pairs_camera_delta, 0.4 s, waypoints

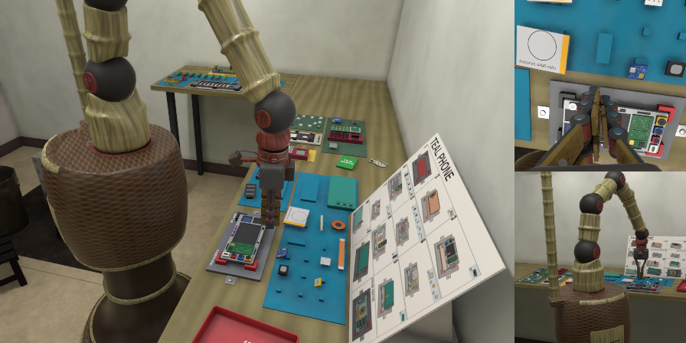R 31 117 822, -1 84 55, -7 55 -83, 0. Camera 577, 2 -86 -51

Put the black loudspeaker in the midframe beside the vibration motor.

position x=+24 y=+58 z=-82 rotation rx=-2.4 ry=+7.2 rz=+4.9 grip=+30
